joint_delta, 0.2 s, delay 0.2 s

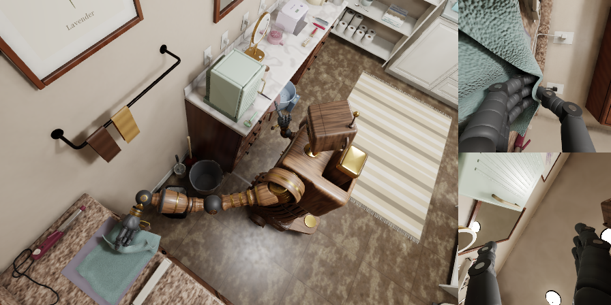R joints -40 16 136 13 58 -47, 314 -254 932, 44 9 90, -75 58 31, 126, tips 0 -75 145, 23 74 147, 0 74 147, -23 74 147. L joints 59 42 43 -53 -76 -112, 547 882 932, -21 96 -18, -4 18 98, 3, tips 0 10 144, 23 -8 147, 0 -11 147, -23 -8 147. Torso joints 495. Camera 196 712 2105, 16 -40 -90, -82 -56 10

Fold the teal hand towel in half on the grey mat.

Rt500500500i500500500m500500500r500500500 L521526438516594505497t500499500i500500500m500502499r500500500
